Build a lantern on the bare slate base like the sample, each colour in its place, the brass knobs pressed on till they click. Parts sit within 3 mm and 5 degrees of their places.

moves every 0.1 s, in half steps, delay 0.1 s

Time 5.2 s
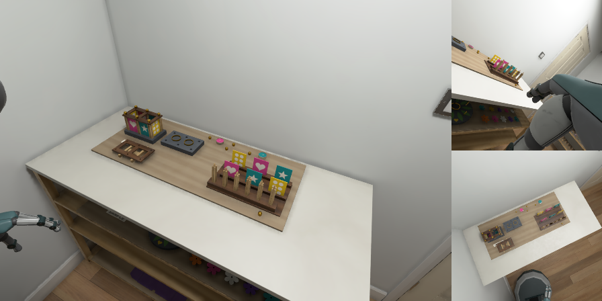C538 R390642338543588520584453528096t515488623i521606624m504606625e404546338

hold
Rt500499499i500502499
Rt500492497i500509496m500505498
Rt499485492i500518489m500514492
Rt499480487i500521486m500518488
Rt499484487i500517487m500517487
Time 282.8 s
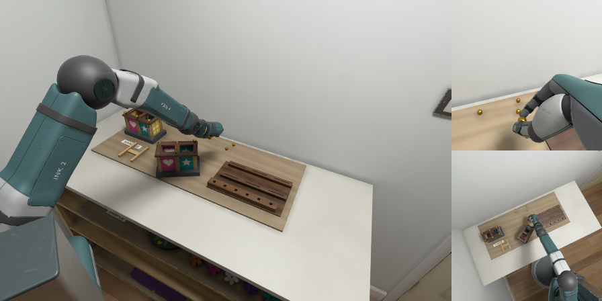C538 R487644459479582554593499538003t515534625i516559626m507545563e438547359

R394456480497486500500
R394466480499484502500
R404488483500486500500
R426518487500488500500
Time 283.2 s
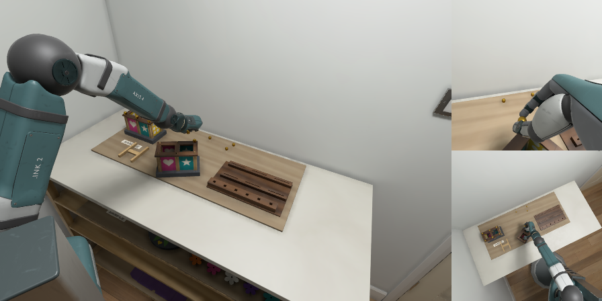C538 R466637454474582551588499547003t515534625i516559626m507545563e428538351

R452538493t501507498i501493498
R476544499499496502500t501505499i501496499m500499501
R490532503t501504499m500499503
R497516500
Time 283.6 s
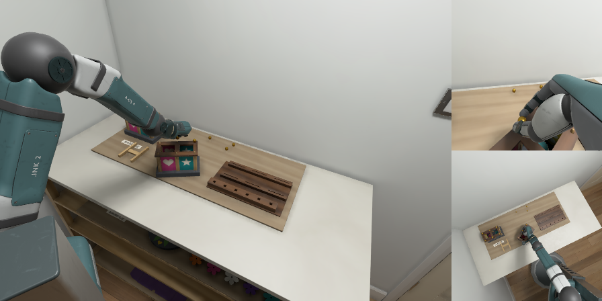C538 R460644453472582550587500550003t516534625i516559626m507545564e427539353

Rm499500503
hold
hold
R500502503
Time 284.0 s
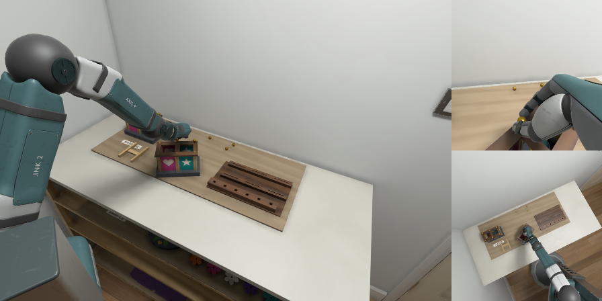C538 R460645453472582550587500550003t516534625i516559626m506544567e427540354

R499504502
R499508502
R500508500
R500508500
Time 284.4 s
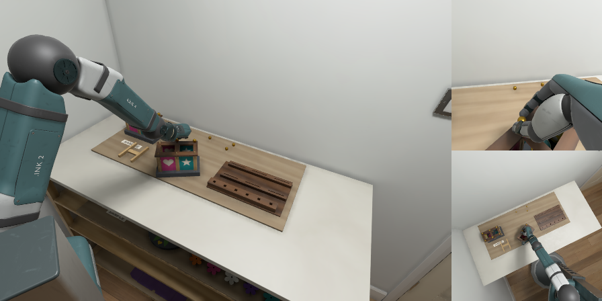C538 R460646453472582550587500550003t516534625i516559626m506544567e428541355

R500508500
R500508500
R500506500
hold
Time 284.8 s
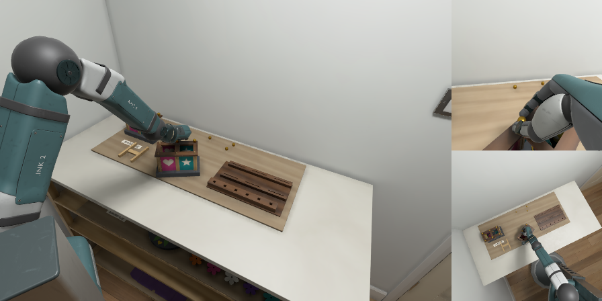C538 R460648453472582550587500550003t516534625i516559626m506544567e428541356

hold
hold
Rt501502499i500498499
Rt500501500i500499500
Rt500498500i500502500
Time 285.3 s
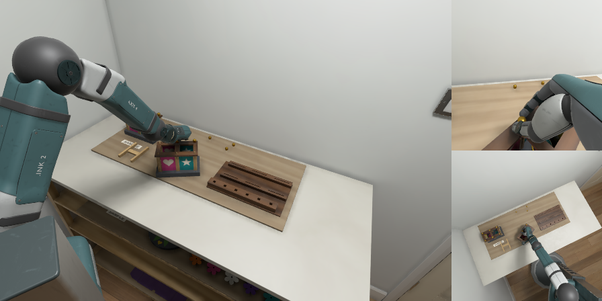C538 R460648453472582550587500550004t516533625i516560626m506544567e428541356

Rt500496500i500504500
Rt500492500i500508500m500500502
Rt499495500i499507500m500499503
Ri499504500m500499504
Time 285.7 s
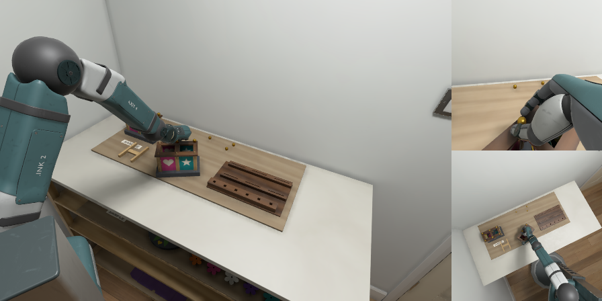C538 R460648453472582550587500550014t516527625i516567626m506544569e428541356

Ri499500500m500499504
Rm500500502
Rm500500502
hold
Ri500500499m500500502
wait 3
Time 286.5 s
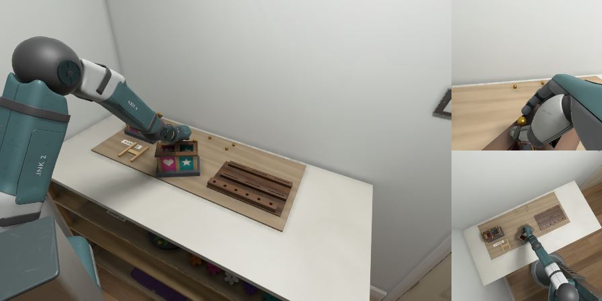C538 R460648453472582550587500550014t515526625i515567625m506543574e428541356

R500484500
R504468501t500499499i500501500
R521462509500502500500
R541468519500506500500t500499500
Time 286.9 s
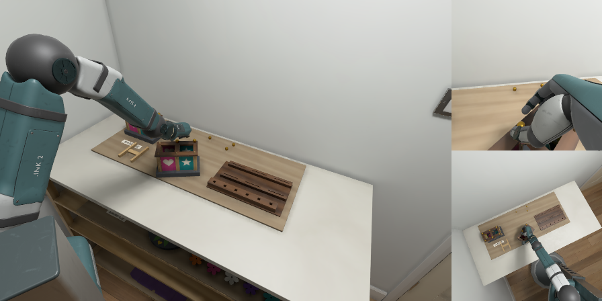C538 R460644454472582550587500550014t515526624i515567625m506543574e427540354

R565486534500508500500
R583506543500510500500
R594520546500512500500
R594526546500512500500
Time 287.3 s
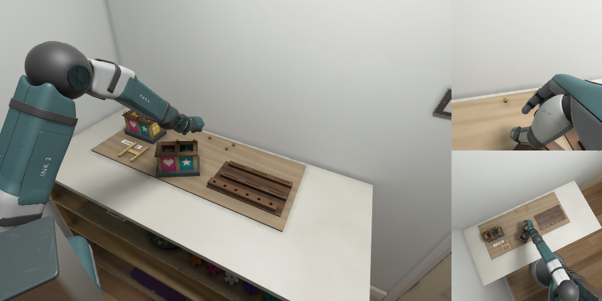C538 R477643462475582551590500543015t515525624i515568625m506543575e434546359

R593528543500510500500
R593530543501510498500
R595530545501510498500
R593530543501510498500
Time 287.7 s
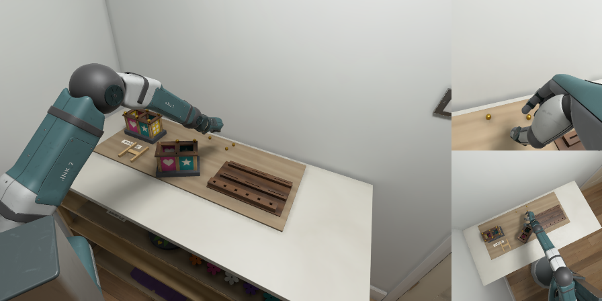C538 R493648471478582553593501538015t515525624i515568625m506543575e441555366

R593534543501508498500
R590542541501508498500
R583556537500508500500
R572566532502506501500
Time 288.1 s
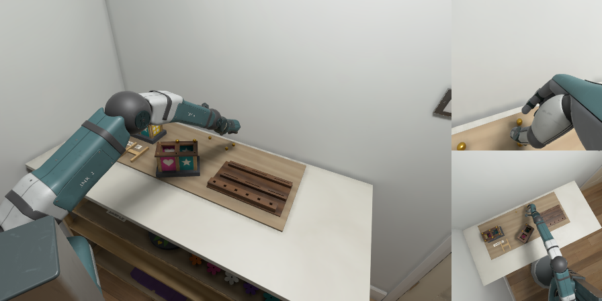C538 R512656480481582554595501533015t515525624i515568625m506543575e451572373

R548566520503504500500
R525556510
R510532503
R506512499
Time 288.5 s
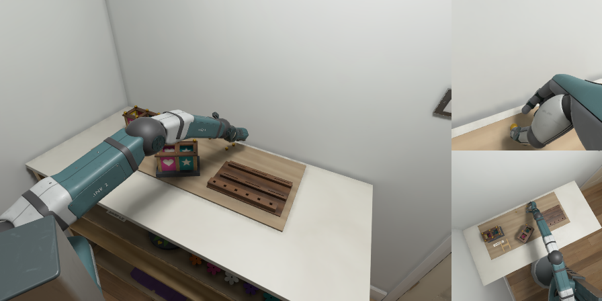C538 R520668484482582554595501530015t515525624i515568625m506543575e456591377

hold
R501500498500500500500
hold
R500500500
R499502502
R496512512
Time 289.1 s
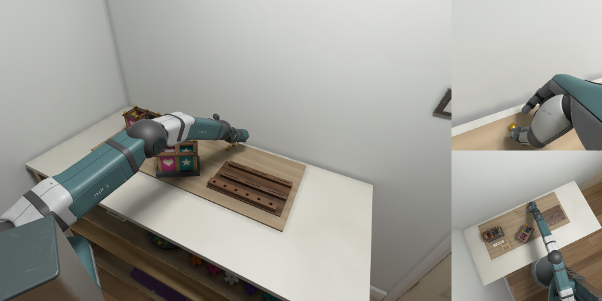C538 R521669484483582555595500530015t515525624i515568625m506543575e457593378

R492524519500498500500
R494532518
R494530511
R498520503
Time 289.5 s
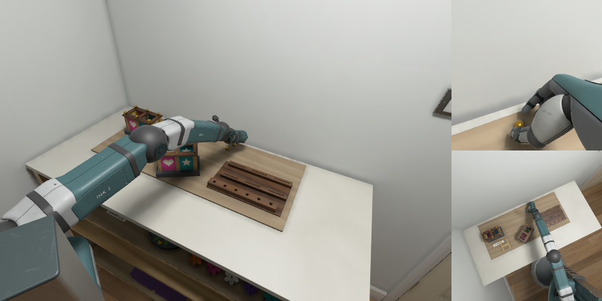C538 R520673487482582554595501531015t515525624i515568625m506543575e456599379

R499508502501500498500
hold
Rt500506500i500496500
hold
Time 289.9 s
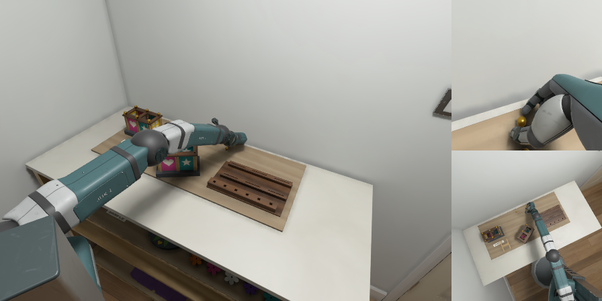C538 R519676488482582555595500531015t515525624i515568625m506543575e456602379

Rt500506500i500496500
Rt500505500i500496500
Rt500505500i500496500
Rt500505500i500496500
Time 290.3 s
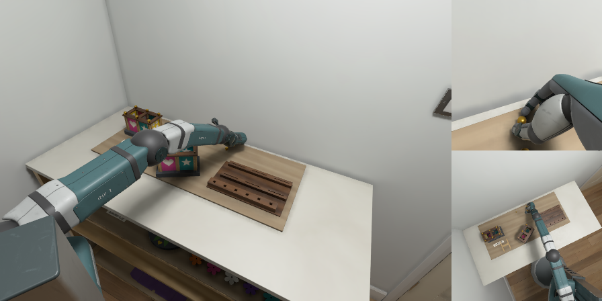C538 R519676488482582555595500531006t515532625i516563625m506543574e456602379

Rt499505500i500496500
Rt500503499i500497499m500500499
R500500500t500507497i501493497m500500497
hold
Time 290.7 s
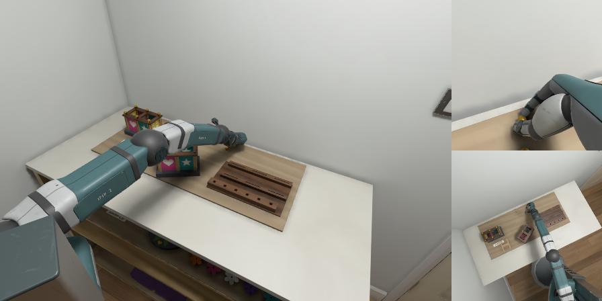C538 R519675488482582555595500531002t515535625i515561626m506543574e456601379

Rt500509497i501493498m500500497
Rt501508498m500500497
Rm500500497
Ri501492498m500500497
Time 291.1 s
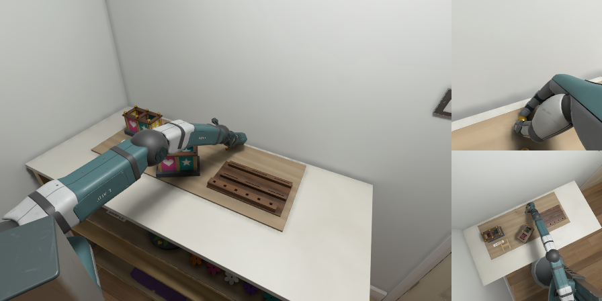C538 R519675488482582555595500531001t515536624i516560625m506544571e456602379

hold
R500498500m500500497
R498484496
R492468491m500500497
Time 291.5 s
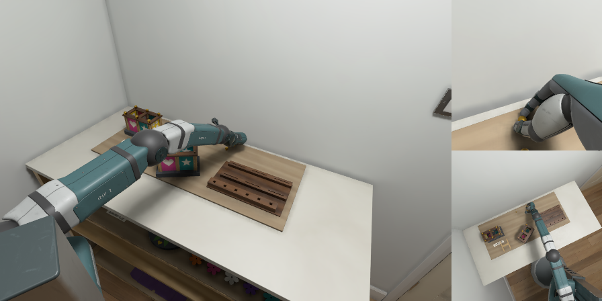C538 R519675487482582555595500531002t515535624i516560625m506544567e456600379

R477454471500500500500
R457450451
R447448435t501509498m500501498
R441450430497498500500
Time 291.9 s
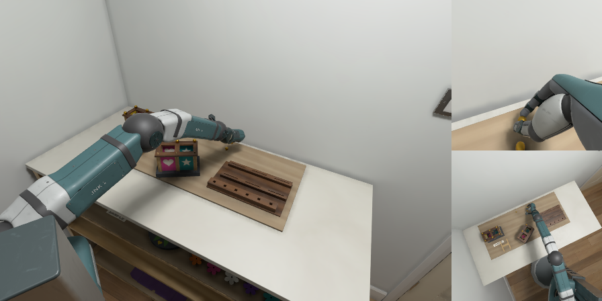C538 R515667482482582555595500531002t515535624i516560625m506544565e454585377

R439454429497498500500
R438454428
R438454428499498502500
R438452428
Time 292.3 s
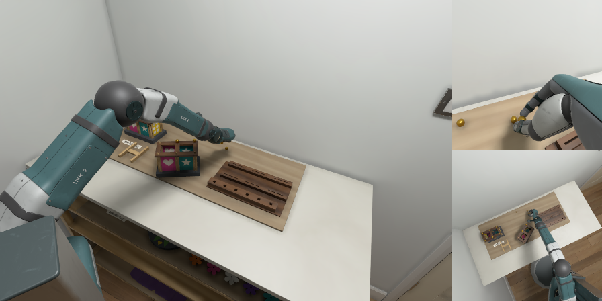C538 R503657467481582555595500532002t515536625i516560625m506545563e448562368

R439454429
R438454430500498500500
R438454430
R438456430497496500500
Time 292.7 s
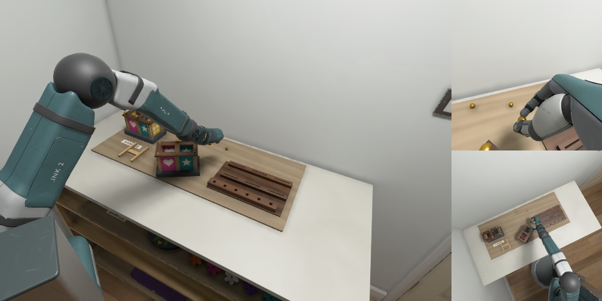C538 R491648452481582555594500533002t515536625i516560625m506545563e439546357

R446470439
R458488454
R474510475
R489522491
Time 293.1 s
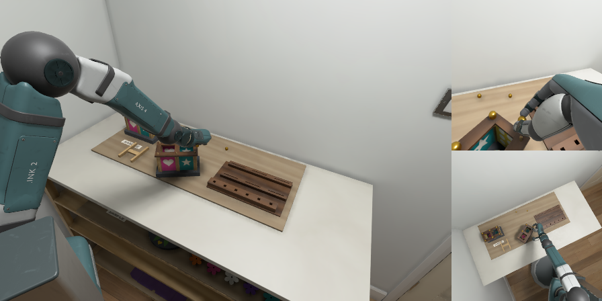C538 R480642439480582554594500535002t515536625i516560625m506545563e432537346

R496520499
hold
R500500500500500500500
R500498500
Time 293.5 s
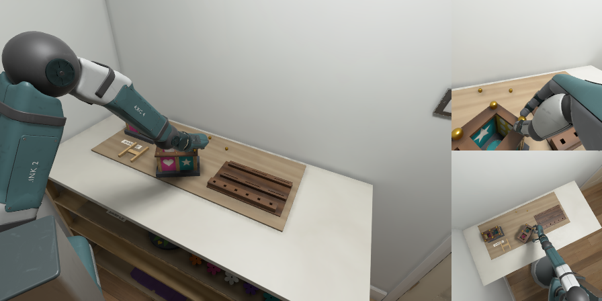C538 R478645437480582553594501535002t515536625i516560625m506545563e432537347

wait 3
R499500502
hold
Rt502509497
hold
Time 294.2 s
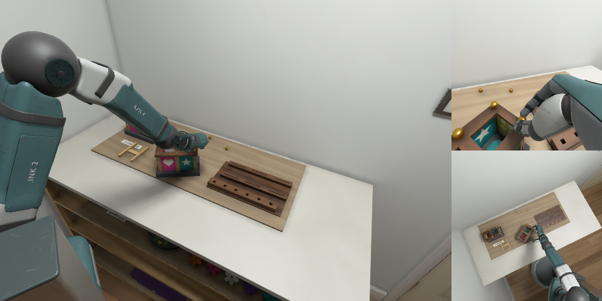C538 R478645438479582553594501535002t515536625i516560625m506545563e432537347

hold
R501504498
R503508500
R503510500
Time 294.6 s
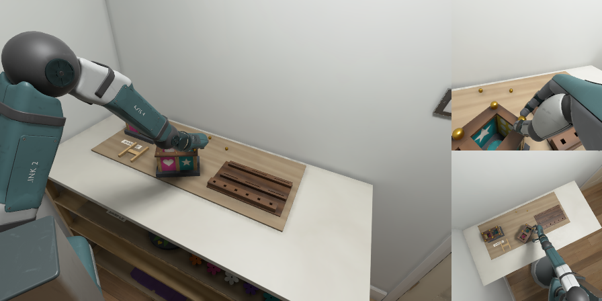C538 R478645437480582553594501535002t516536624i516560625m506545563e432537347

R500510500
R498510499
R498508499
R500506500
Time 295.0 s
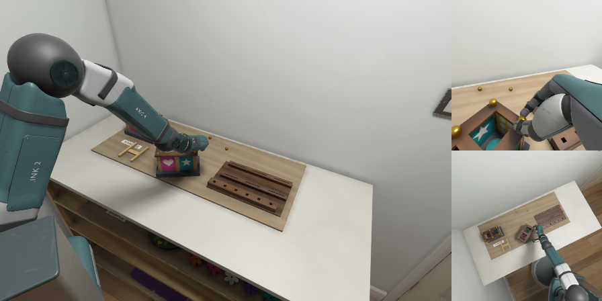C538 R478647437480582553594500535002t516536624i516560625m506545563e433538349

hold
R500502500
hold
hold
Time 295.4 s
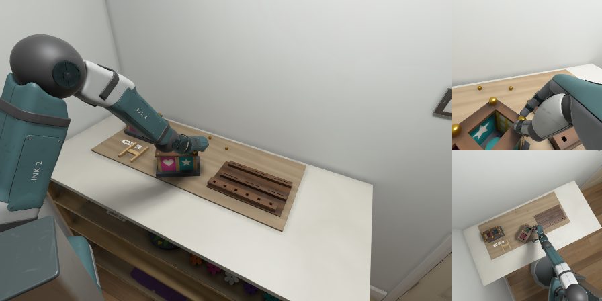C538 R478648437480582553594500535002t516536624i516560625m506545563e433539349

hold
Rt501504499i501496499
Rt499500500i500499500
Rt500498500i500502500
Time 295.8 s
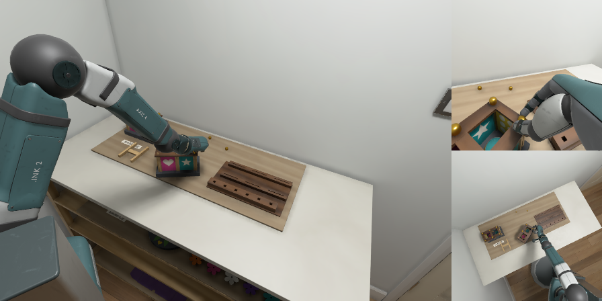C538 R478648437480582553594500535002t516535625i516561626m506545563e433539349

Rt500496500i499504500
Rt500492500i500507500m500500502
Rm500500504
Ri500502500m500499504
Rt500499500m500499507
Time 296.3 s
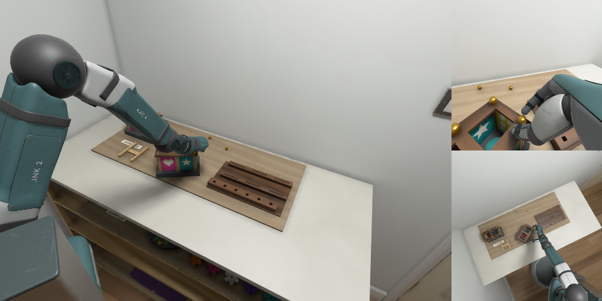C538 R478648437480582553594501535013t516528625i515567626m506545565e433539349

Rm500500504
Rm500501504
Rm500500502
Rm500500502
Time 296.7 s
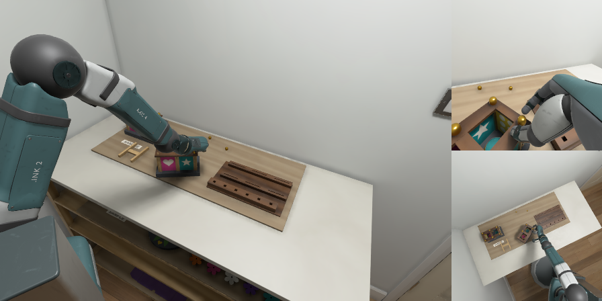C538 R478648437480582553594501535014t516527625i515567626m507544572e433539349

Rm500500502
R502490501
R502472501m500500502
R510466510498500499500t500498500i500501500
R523472526495496496500
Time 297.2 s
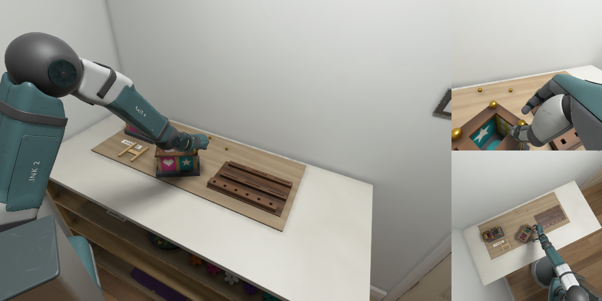C538 R479644438480582553594500535014t515527625i515568626m507544574e432537347

R541494548491494495500
R557522566488492496500
R566540575488492493500
R569550577488490493500
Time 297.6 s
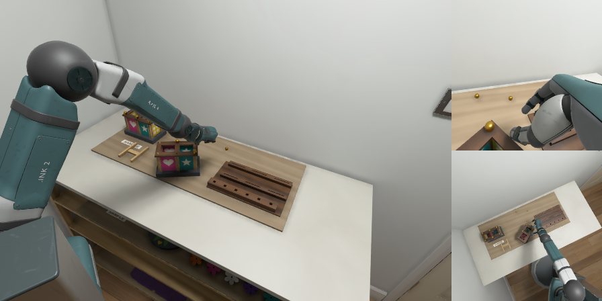C538 R488645448480586547592500539016t515525625i515568626m507544575e436542352

R569552577488490493500
R569552577488490493500
R569554577488490493500
R568556575489490494500
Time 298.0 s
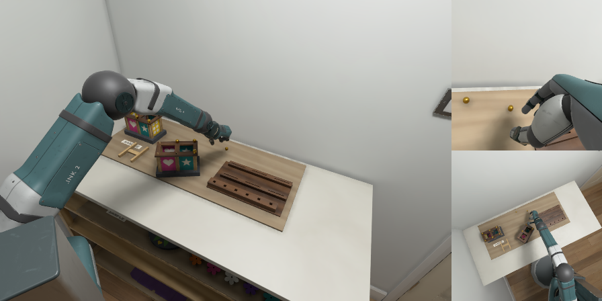C538 R504658466481592535588500547016t515525625i515568626m507544575e448564369

R559554564492490494500
R542552546494492495500
R526540525
hold
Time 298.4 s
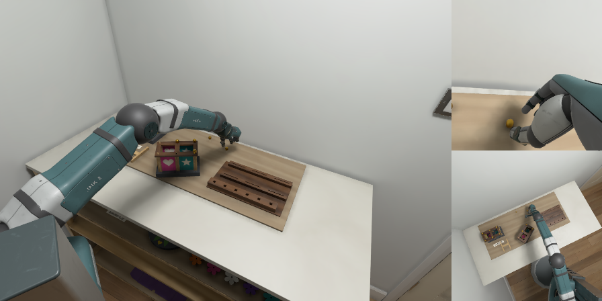C538 R512667476481594529586501552016t515525625i515568626m507544575e453581376

R504504501501500498500
R500498500
hold
R496506505
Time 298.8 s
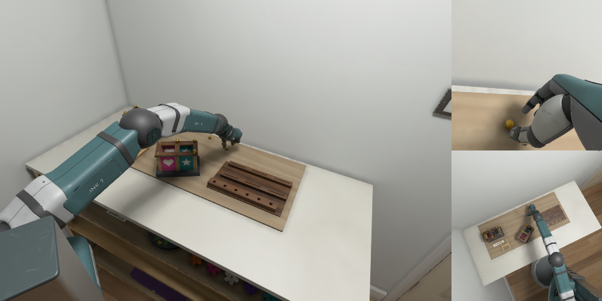C538 R513669477482594529586500552016t515525625i515568626m507544575e454585377

R492516514500498500500
R488528518500496500500
R490534513
R496526505
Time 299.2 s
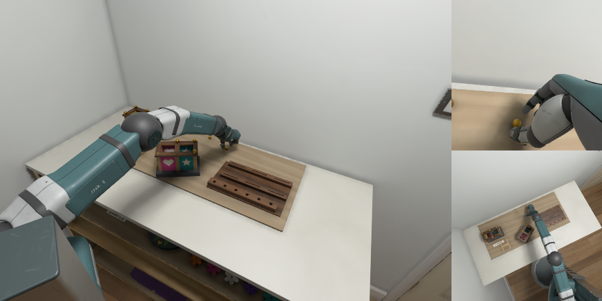C538 R511674479482594529585500553016t515525625i515568626m507544575e454590378

hold
hold
hold
Rt500507500i500494500
R500500500
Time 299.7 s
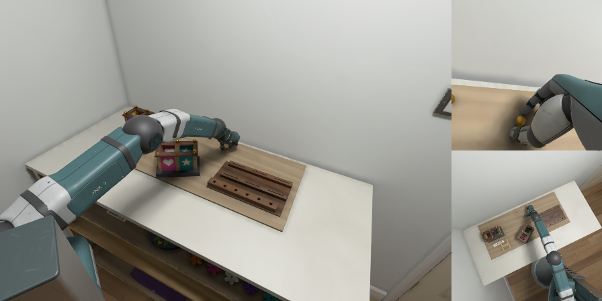C538 R511675480482594529585500553014t515526625i515567626m507544575e454591379

Rt500506500i500494500
Rt500506500i501494500
Rt500505500i501494500
Rt500506500i501493500
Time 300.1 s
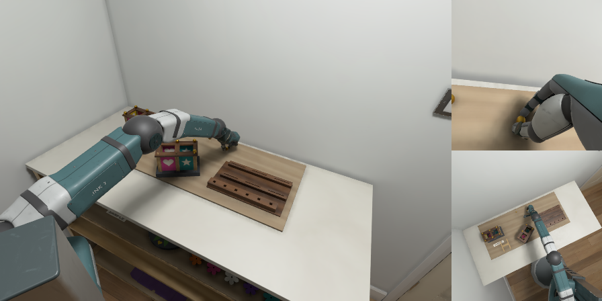C538 R511675480482594529585500553004t515533625i516561626m507544575e454591379

Rt500504498i500495498m500500499
Rt501508497i501492497m500500497
Rt501509496i501492496
Rt501510497i502491497m500500497
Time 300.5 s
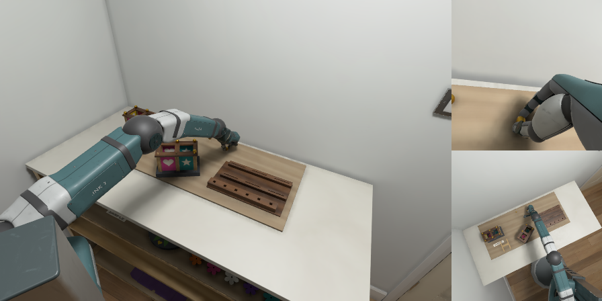C538 R511675480482594529585500553003t515534625i516559626m507544573e454591379

Rm500500497
Rm500500497
hold
R500490500m500500497
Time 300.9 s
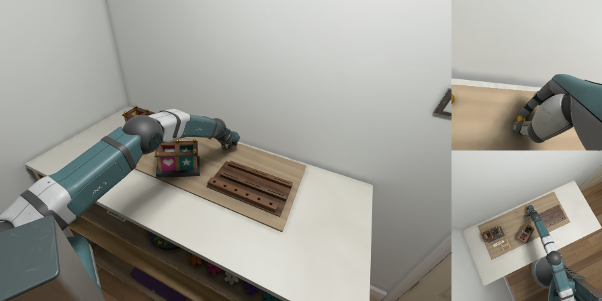C538 R511675480482594529585500553002t515534624i517559626m507544569e454591379

R497472500
R488448496m500500497
R475426490500498500500
R455418482500496500500m500500497
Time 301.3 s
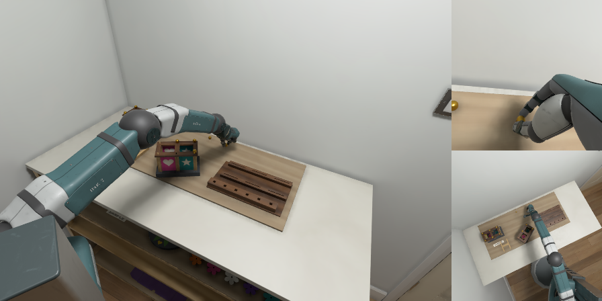C538 R510668479481594529585500553002t515534624i517559626m507544566e453586378

R436422475500494500500
R421432468500492500500
R413442464498490499500
R406454464497490500500
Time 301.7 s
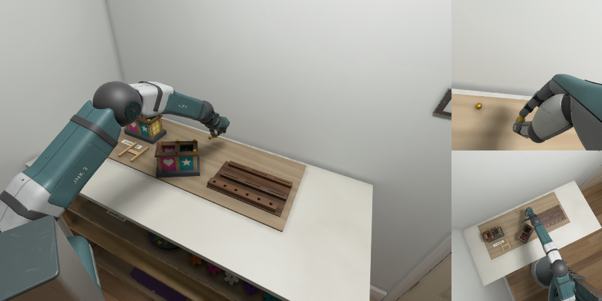C538 R496653473481594529582499557002t515534624i517559626m507544564e446567372

R403462464499490502500
R401466465499488502500
R399470463499488502500
R397472462499486502500
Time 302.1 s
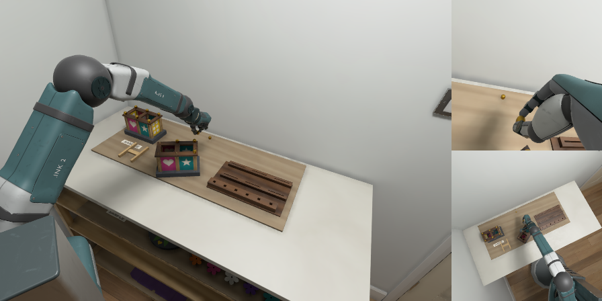C538 R477645465479594527577499563002t515534624i517559626m507544564e436551364

R399472463499486502500
R399474463499486502500
R396478464499484502500
R405492465499486502500
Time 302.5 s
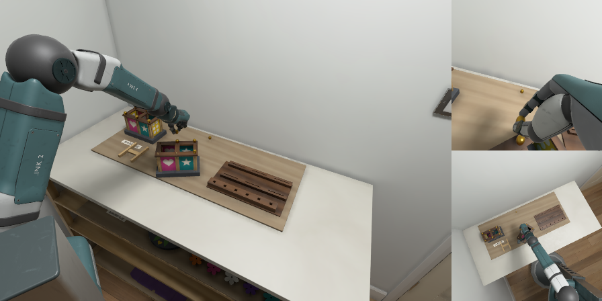C538 R456639457476594525571499570002t515534624i517559626m507544564e427541355

R421510473499488502500
R447528483499492502500
R472536493
R488530498500498500500
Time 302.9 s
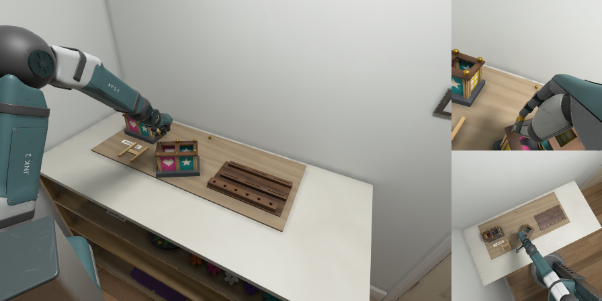C538 R442643452474594523566500575002t515534624i517559626m507544564e421537352

hold
hold
R500500500t502509498m500501499
hold
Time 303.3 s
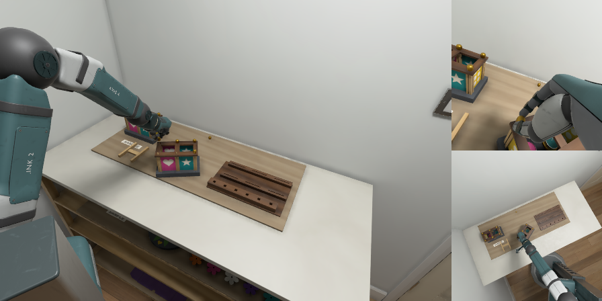C538 R442645452474594523565500576002t516534624i517559626m507545563e421538353

hold
R503502500
R504504498
R503504500
